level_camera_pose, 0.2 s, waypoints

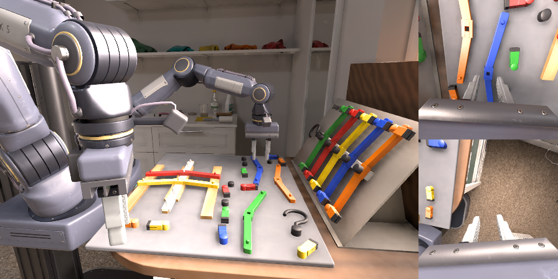R -128 206 297, 0 100 0, 23 0 -97, 34. L 177 302 833, 0 100 0, -99 0 13, 34. Base. Camera 1190, -1 27 96, 100 2 0
R468551324500600500523500403034 L544576458500600500401500513034 B500500500

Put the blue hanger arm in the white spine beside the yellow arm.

L544580458500600500401500512034
